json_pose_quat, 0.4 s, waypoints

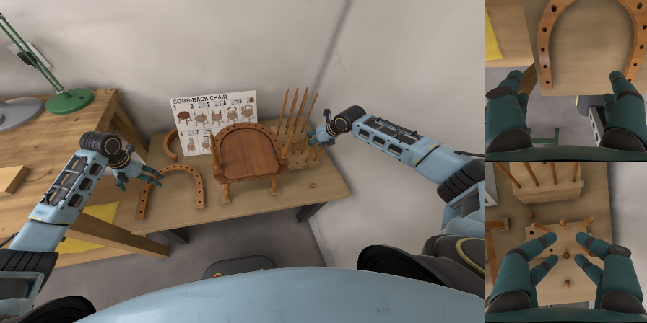R 577 -406 179, 43 -2 -90, -6 -100 0, 24, tips 19 -20 131, 19 20 131, -19 20 131, -19 -20 131. L 474 332 160, 0 0 -100, 0 -100 0, 112, tips 19 66 131, 19 -66 131, -19 -66 131, -19 66 131. Base. Head -8 54. Camera 125 -10 717, 58 -8 -81, -14 -99 0
{"right": {"position": [0.577, -0.406, 0.179], "rotation": [0.005, 0.974, -0.029, 0.223], "gripper": 0.024, "thumb": [0.019, -0.020, 0.131], "index": [0.019, 0.020, 0.131], "middle": [-0.019, 0.020, 0.131], "ring": [-0.019, -0.020, 0.131]}, "left": {"position": [0.474, 0.332, 0.160], "rotation": [0.000, 1.000, 0.000, -0.001], "gripper": 0.112, "thumb": [0.019, 0.066, 0.131], "index": [0.019, -0.066, 0.131], "middle": [-0.019, -0.066, 0.131], "ring": [-0.019, 0.066, 0.131]}, "base": [0.000, 0.000, 0.000], "head": [-0.139, 0.948]}

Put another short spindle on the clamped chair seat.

{"right": {"position": [0.577, -0.406, 0.146], "index": [0.019, 0.020, 0.130], "middle": [-0.019, 0.021, 0.131]}, "left": {"position": [0.474, 0.333, 0.160]}}
